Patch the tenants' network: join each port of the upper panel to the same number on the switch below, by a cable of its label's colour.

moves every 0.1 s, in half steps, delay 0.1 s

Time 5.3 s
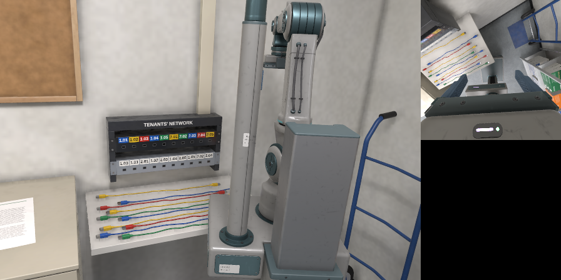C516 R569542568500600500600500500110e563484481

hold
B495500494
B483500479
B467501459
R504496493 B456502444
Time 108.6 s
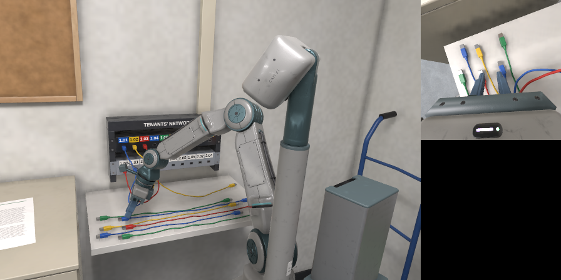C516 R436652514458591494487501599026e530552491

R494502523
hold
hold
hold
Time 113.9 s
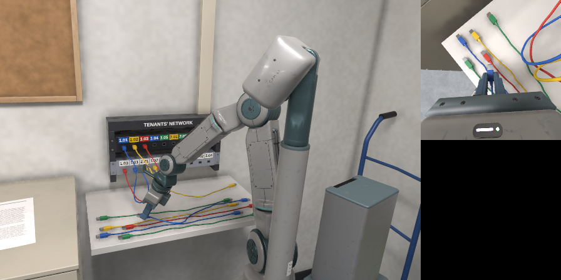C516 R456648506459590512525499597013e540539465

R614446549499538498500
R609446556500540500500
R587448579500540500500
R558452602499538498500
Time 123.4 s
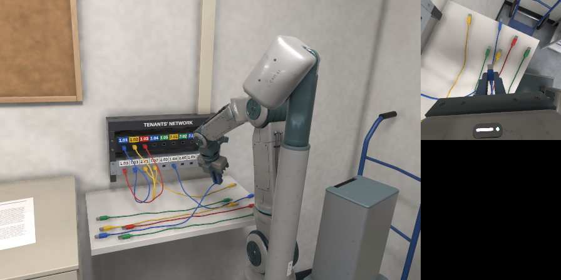C516 R515631547523591534583500444012e543538460

R382488540500438500500
R385490541500440500500
R383490541501440502500
R385492541501440502500
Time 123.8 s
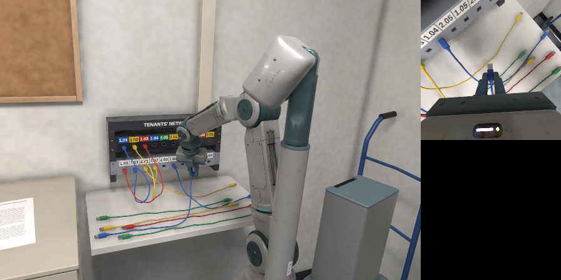C516 R491628556507591541599499484012e537540467

R394496544501442502500
R404504550501446502500
R427514552501454502500
R449520548500466500500e491532563
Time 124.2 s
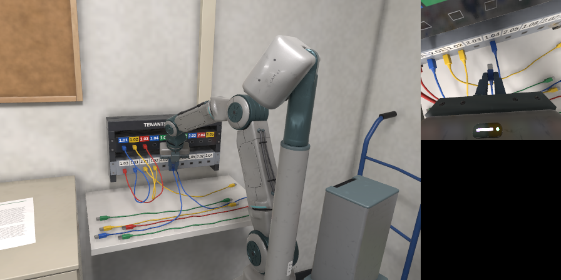C516 R469628566490591540597500525012e531545479

R471520537500480500500
R485516527
R493510512501498502500
hold
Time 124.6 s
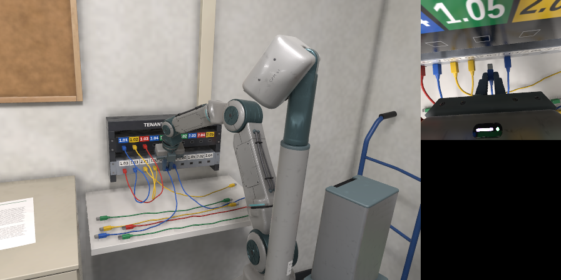C516 R464631573485591538593500537012e529551489

hold
hold
hold
R498500507502500499500
R495498512
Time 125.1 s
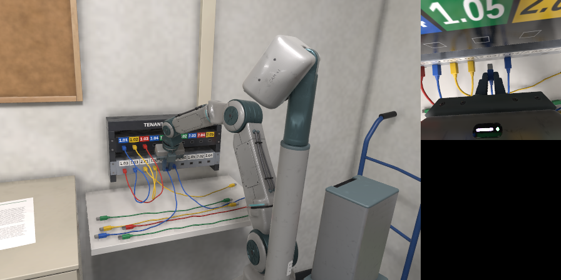C516 R464632573485591539593500537012e529551489

R494500514
R496500514
R495500512
R496498509
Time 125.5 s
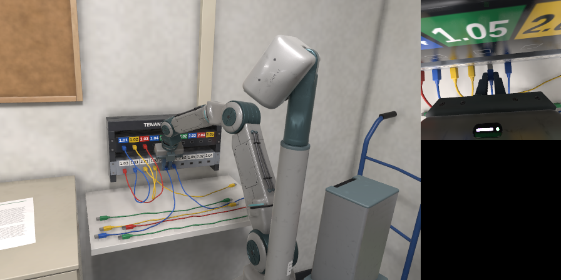C516 R463632576485591539593500537012e528553491

hold
R499500504
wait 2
R496500509502500501500
R496500516504500501500
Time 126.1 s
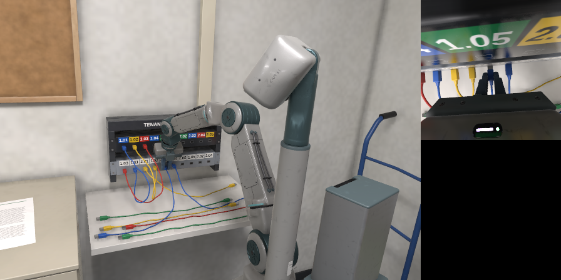C516 R462632577485591539593500537012e528553492

R495500518
R493498519
R493498521
R493500521505500503500
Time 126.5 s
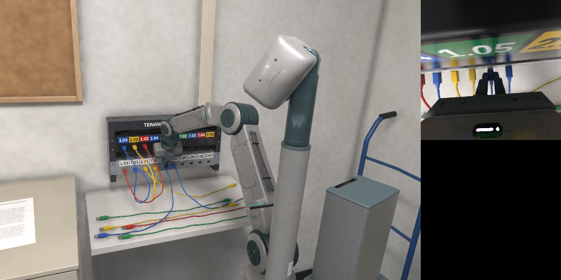C516 R462632578485591539593499537012e527554493

R495500518
hold
hold
R500500506
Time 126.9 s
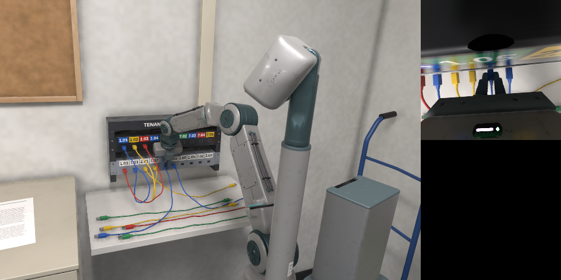C516 R461632579485591539593499537012e527555494

R502500499502500501500
hold
R504498499
hold
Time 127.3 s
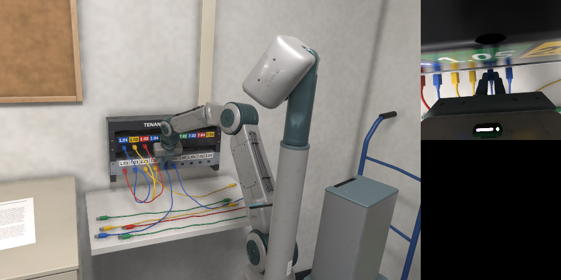C516 R461632579484590540593500537012e527554493

hold
hold
R502498501500500500510
R502498501500500500509
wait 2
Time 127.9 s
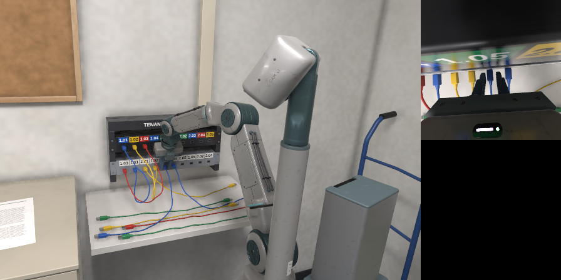C516 R462632579484590540593500537022e528554493

R501498498
R506484492500502500500
R519470486500504500500
R552464485500516500500
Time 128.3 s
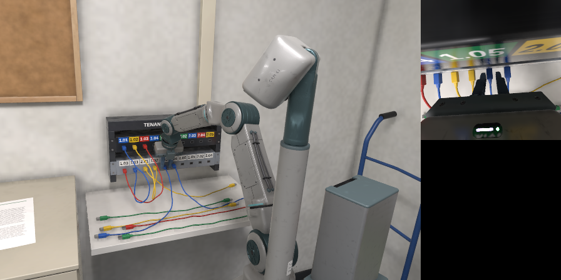C516 R463630578485590540593500537021e528553492

R588470488500532500500
R619480493500544500500
R632492498499548498500
R638500503498550499500
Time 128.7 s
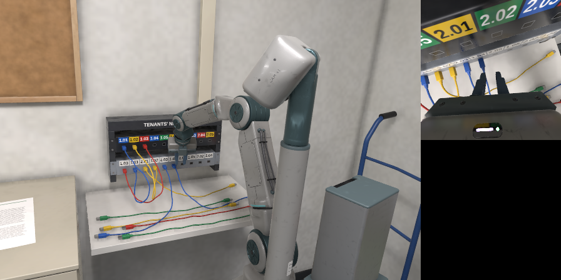C516 R482624575494590543599500514021e533547483

R638502503498550501500
R640502502500550500500
R640502502499550498500
R636504503499550498500
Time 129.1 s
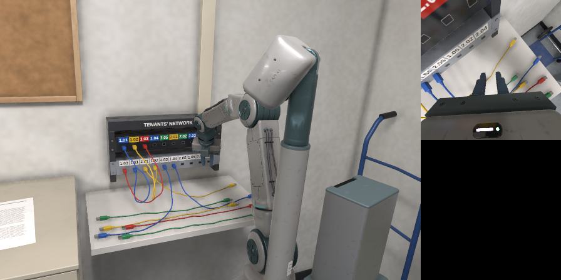C516 R511625575509590542598500478021e539543476

R636512503499550498500
R629532501500550500500
R617556502500550500500
R592580503499546498500e504518543
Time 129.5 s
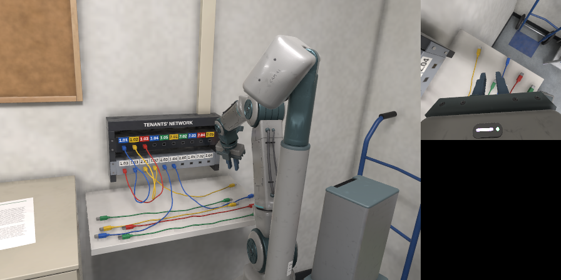C516 R538629575523591535583500445021e543542475

R567594502499542498500
R546590500500536500500
R531574500500526500500
R520552498500514500500
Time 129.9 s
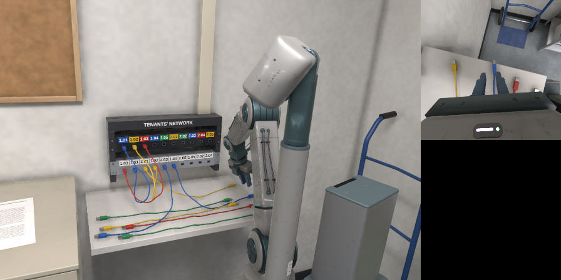C516 R552647575533591527564500423021e542546485

R513534501
R508516500500502500500
hold
hold
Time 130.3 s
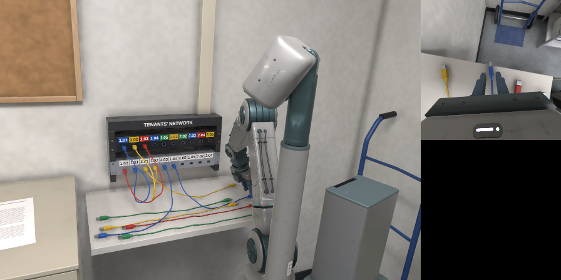C516 R554653575534591525560500420021e541549490

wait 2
R505508503
R510518506500502500500
R514528506500504500500
R510532506501504502500
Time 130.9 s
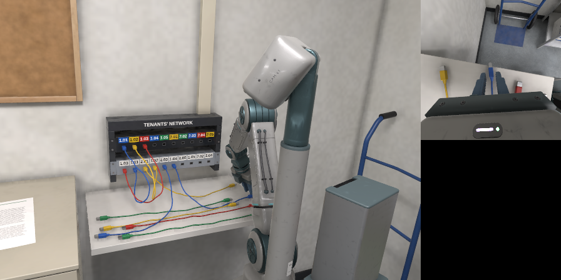C516 R555655576534591525560500420021e541550491

R507528502
R502518501
R500508500
R500504500500500500478
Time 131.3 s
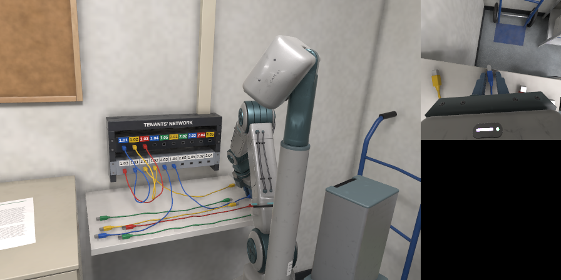C516 R557660577534591525559500419021e541552494

hold
hold
hold
hold
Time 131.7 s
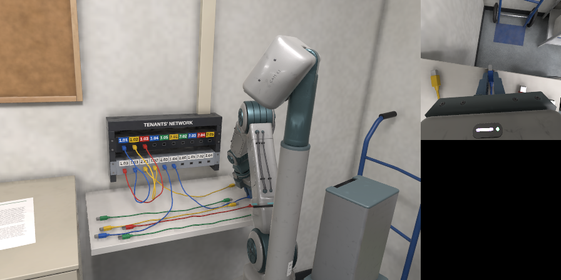C516 R557661576534591525559500419011e541552494

hold
R485488500
R470470498
R448442492
R430426487500498500500
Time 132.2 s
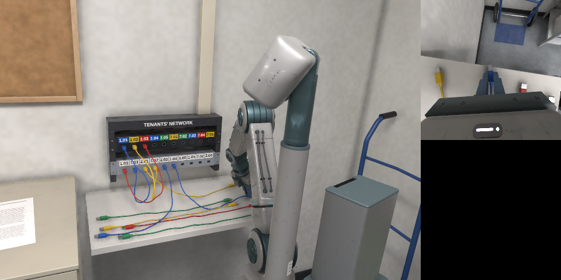C516 R554658576534591525559500419011e540551493

R415424485498486501500
R411430486497474503500
R419444485495458505500
R428456487493444506500
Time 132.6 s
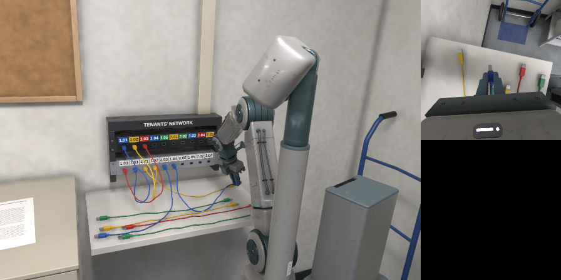C516 R538643574531591527566500425011e538546484

R434464487491438507500
R432464488489438505500
R432464488489438505500
R432466488489438505500
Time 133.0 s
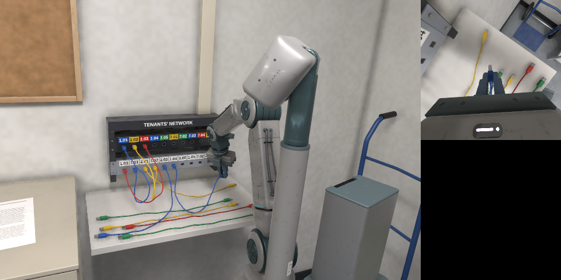C516 R523635571514594531591500458011e541543478

R435466489491440507500
R435466489493440512500
R439468490491442521500
R443470489490448532500
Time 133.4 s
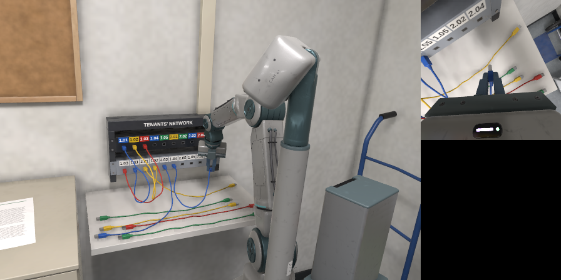C516 R509627569496596528600504501011e544543477

R443472489489458543500e537506521
R441470490487468551500
R439468490485480556500
R435464489484490561500
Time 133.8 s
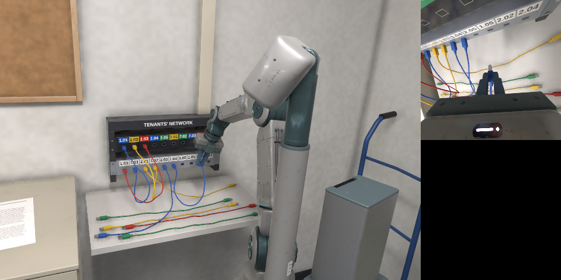C516 R497621567463592515590532530011e550544480

R432464488484500561500
R432464488484504561500
R432466488482506561500
R432464488480508562500
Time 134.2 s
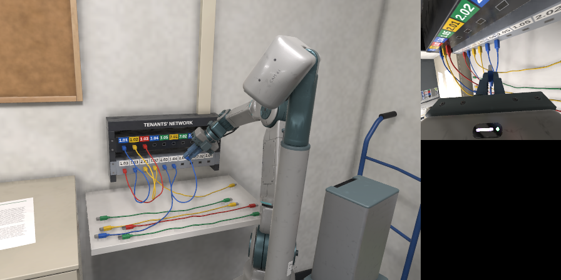C516 R482614565428569505567569527011e557546485

R433464490480508562500
R431466492480508560500
R433472498479508558500
R435480504480508554500
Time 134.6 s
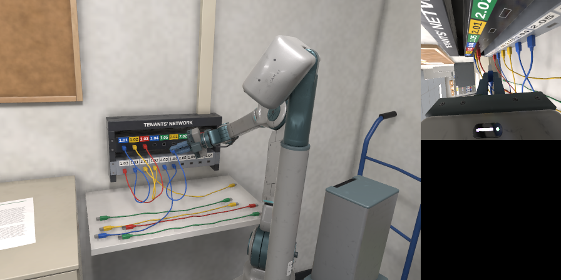C516 R468607563406533503533594514010e563551492

R443492518483508542500
R452504528488506530500
R467512530494502516500
R482514526
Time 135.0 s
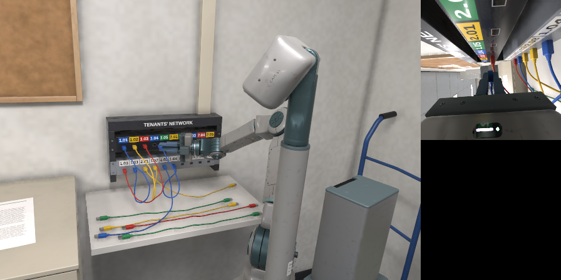C516 R456605566400503505503600501010e567562506

R496510514
R499504504
hold
hold
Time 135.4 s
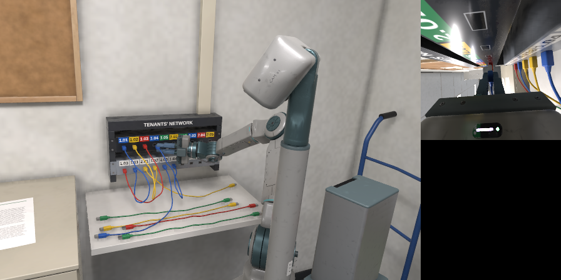C516 R454607570400500505500600501010e566566510

hold
R496500499498502501500
R490502503
R490502507
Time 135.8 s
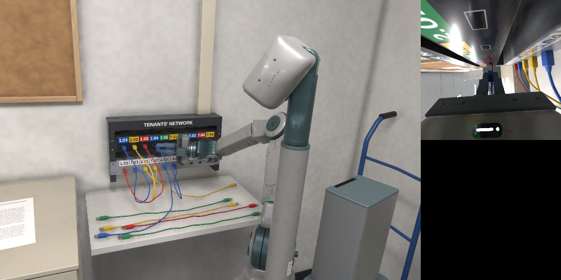C516 R453607570400500506500600500010e565566510

R491500513
R494498514
R496500514
R497500511
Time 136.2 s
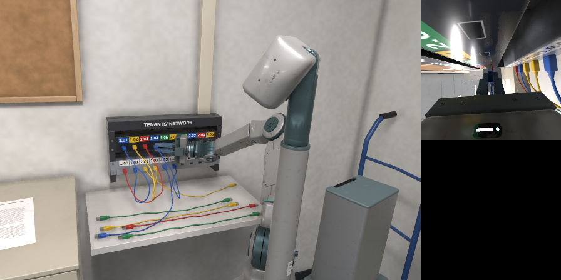C516 R451607572400500506500600500010e564567512

R496502509
hold
R499502504
hold
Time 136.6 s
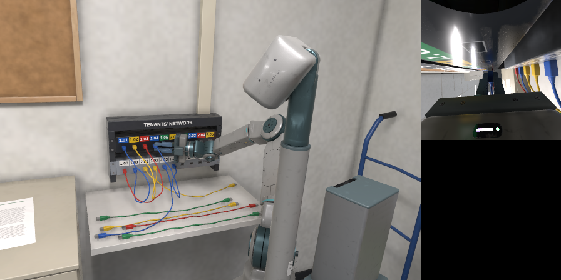C516 R451607573400500506500600500010e563568513

hold
R498500509500502500500
R496500516500504500500
R495502518
R493502519
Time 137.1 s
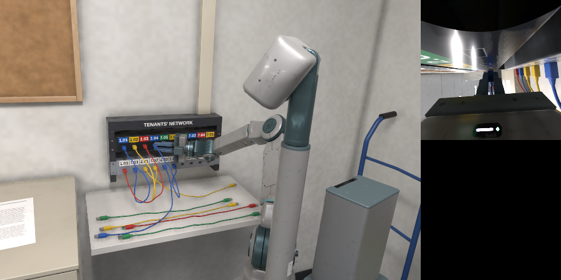C516 R450607574400500506500600500010e563568513

R493502519498504501500
R495502518
R493502519500506500500
hold
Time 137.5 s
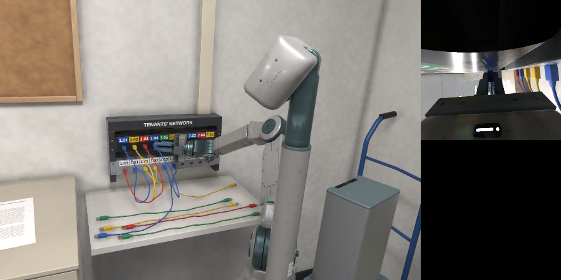C516 R450607575400499506499600500010e562569514

hold
R498502507500504500500
R502502499500502500500
R501502498
hold
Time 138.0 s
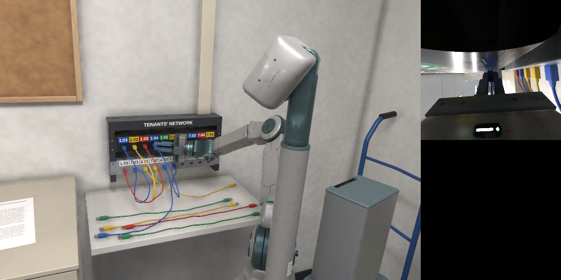C516 R450607575400499506499600500010e563569514

hold
hold
R502502499500500500511
hold
R502500499
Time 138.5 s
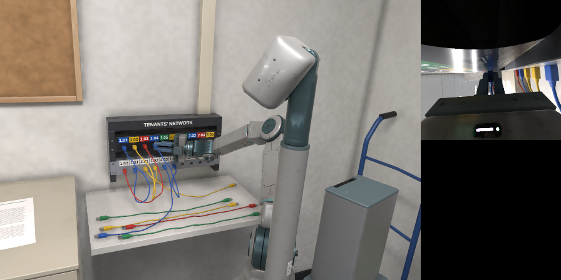C516 R450607575400499506499600500021e563569514

hold
R502498501
R518496499
R538490494499500498500
